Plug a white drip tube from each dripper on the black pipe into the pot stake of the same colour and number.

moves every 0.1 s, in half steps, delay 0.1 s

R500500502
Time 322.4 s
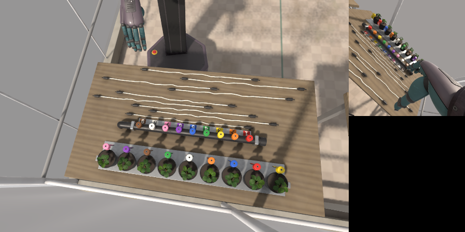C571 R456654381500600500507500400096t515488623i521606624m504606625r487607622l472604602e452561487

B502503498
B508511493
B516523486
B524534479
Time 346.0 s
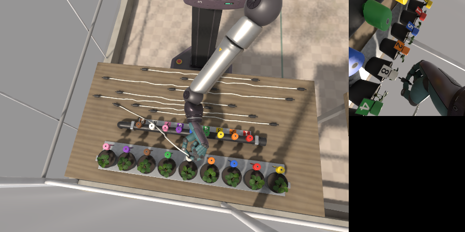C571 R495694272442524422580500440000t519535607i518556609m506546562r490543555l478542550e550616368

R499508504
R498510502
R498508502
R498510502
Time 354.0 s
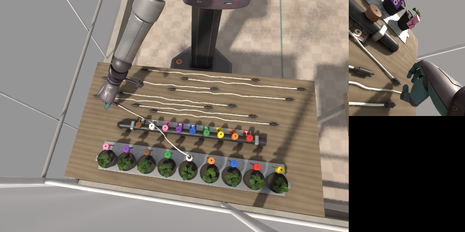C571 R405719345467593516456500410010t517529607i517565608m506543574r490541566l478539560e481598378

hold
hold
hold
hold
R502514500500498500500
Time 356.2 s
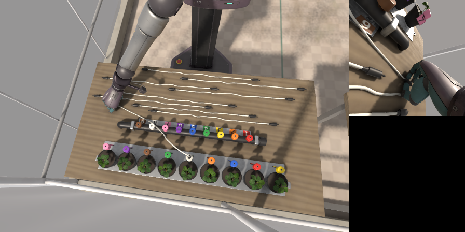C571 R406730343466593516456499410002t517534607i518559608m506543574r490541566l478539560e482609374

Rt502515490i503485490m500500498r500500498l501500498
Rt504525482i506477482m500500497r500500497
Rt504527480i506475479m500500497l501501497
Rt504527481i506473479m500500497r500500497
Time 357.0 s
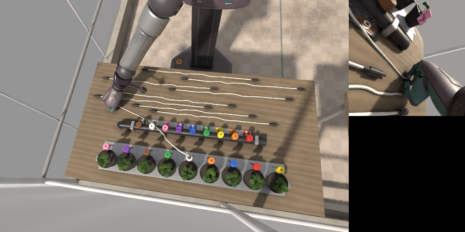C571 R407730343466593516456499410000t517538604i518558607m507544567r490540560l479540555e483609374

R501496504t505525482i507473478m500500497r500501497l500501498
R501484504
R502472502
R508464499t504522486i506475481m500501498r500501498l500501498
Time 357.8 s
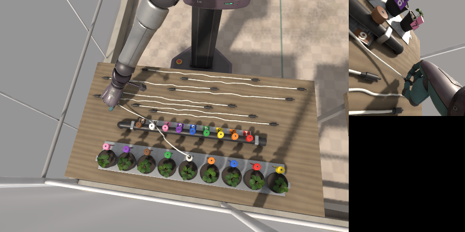C571 R409722342470595511453496412000t517537605i519558607m507544561r490542555l478542550e482600377

R549432474455524470500
R558424471449528467500
R564420466446528466500
R566420466444528466500t502512495m500500501r500501501l500499501
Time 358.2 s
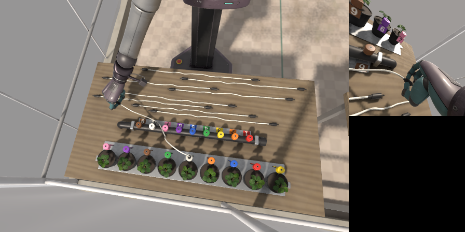C571 R419710336488598487438482424000t517536605i519557607m507545561r490543554l478543550e480588384

R566422466444528464500
R566426466444530464500t502515492i503483488
R562434468444530464500t502514493i503484489l501500500
R560444471444530466500i503485490
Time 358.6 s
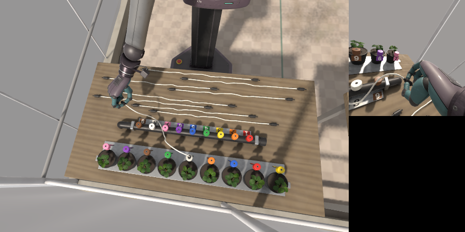C571 R431697328503590456421474444000t517536605i519557607m507545562r490543556l478542551e478579391

R557454473444528466500t502512495i502486491
R557462473446528466500i503486491
R562476468446528464500
R573494461444528464500
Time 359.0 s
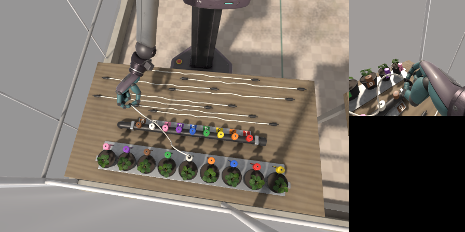C571 R441689322509569428408477467001t517536605i519557607m507545562r490543556l478542551e476579393

R577522458444530466500
R571550459444530466500
R555568463449528469500t503514493i504485489
R541574465455522472500t502512494i503486490
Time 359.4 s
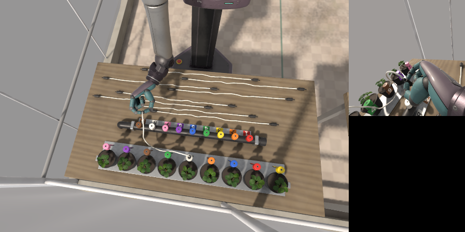C571 R454696313505537407401492492001t518535605i519557607m507545562r490543556l478542551e472594386

R527566468466516479500
R516554469476512486500i503486491
R507536477485508492500
hold
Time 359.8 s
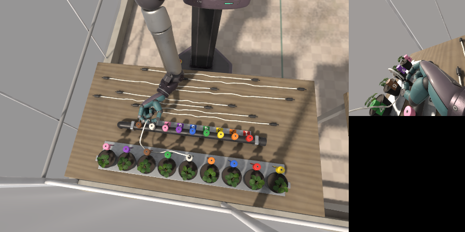C571 R457704308501524403400500499001t518535605i519557607m507545562r490543556l478542551e471611381

hold
hold
hold
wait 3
R498504500498500502500
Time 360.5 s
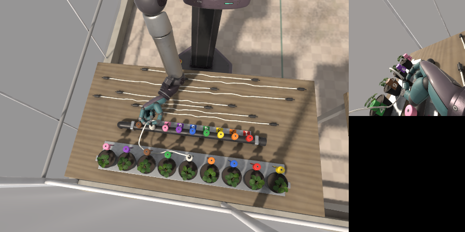C571 R457705307501523403400500499001t518535605i519557607m507545562r490543556l478542551e471613381

R496510501497500505500
R496514501497500505500
R496514503
R498510502498500502500
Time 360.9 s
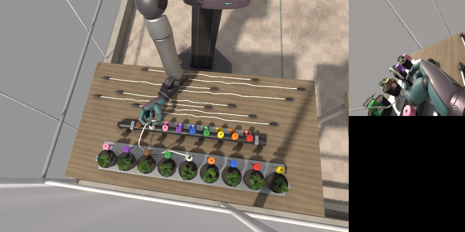C571 R456707307500521402400498499001t518535605i519557607m507545562r490543556l478542551e471616380

R498510502
R500510502
R500510502
R502508502
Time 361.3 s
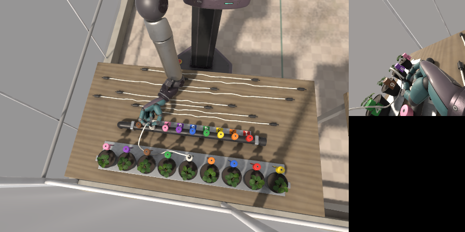C571 R456708307500521402400497499001t519535605i519557607m507545562r490543556l478542551e471618380

R503510504t501516493i503483488m500500501
Rt501519490i504481485
R503508504t502521488i505479483
Rt502524485i505476480
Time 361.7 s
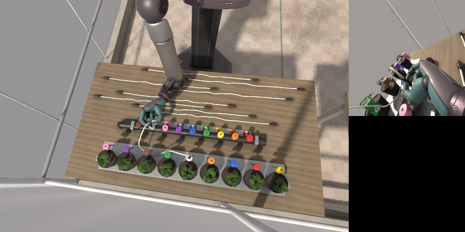C571 R456709307500521402400497499000t519536605i519557607m507545563r490543556l478542551e471619380

Rt503526483i506474477
Rt503527482i507474476
hold
R505506503500500502500
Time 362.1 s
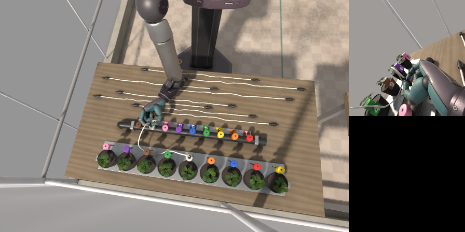C571 R456709307500521402400497499000t519537605i519558607m507545563r490543556l478542551e471619379

R505508503501500504500
R507514505501500506500
R507522505501502508500
R509526505502514510500
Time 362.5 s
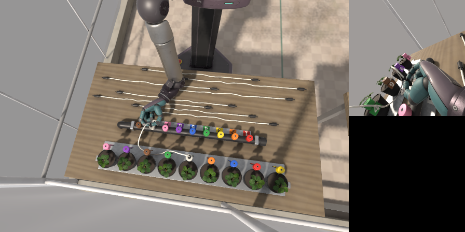C571 R456710307499520402400493500000t520538605i518558607m507545563r490543556l478542551e472621379

R511530504502526510500
R512530502503538508500t501526479i507473478
R512530502503544504500
R510524500502546502500
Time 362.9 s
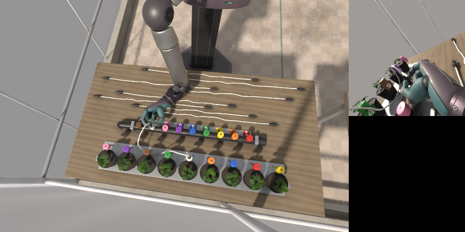C571 R456712307479520404403487518000t522539604i518559607m507545563r490543556l478542551e476626376

R509524503502544498500
R509522503502532498500t500523482
hold
hold
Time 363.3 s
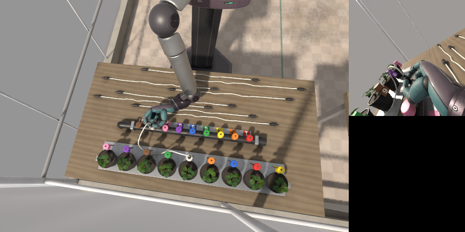C571 R456712307460520410408486538000t524541603i518561607m507545563r490543556l478542551e479631374

hold
R503512504
R502504502
R500498502
R500494502
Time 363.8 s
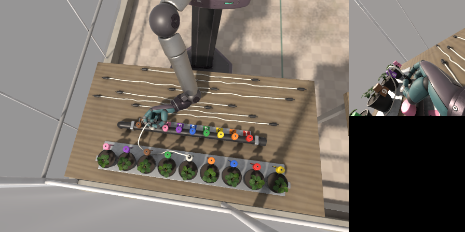C571 R456712307460521411408486538000t523541603i518561607m507545563r490543556l478542551e479630374

R500494502
hold
Rt500521484i507471478
Rt499518488i506474483m500500498r500500499
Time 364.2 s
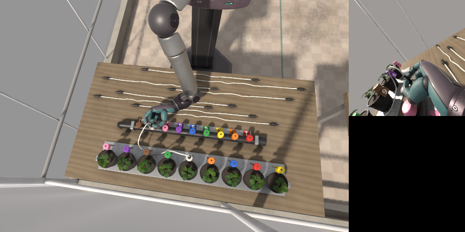C571 R456712307460521411408487538000t522541603i518561608m507545563r490543556l478542551e479629374

Rt499514491i505477486
Rt499512493i504481490m500500499
R500498500t500505497i501493497m500500501r500500501
R502500498t500500499i500501499
Rt500498499i500503499
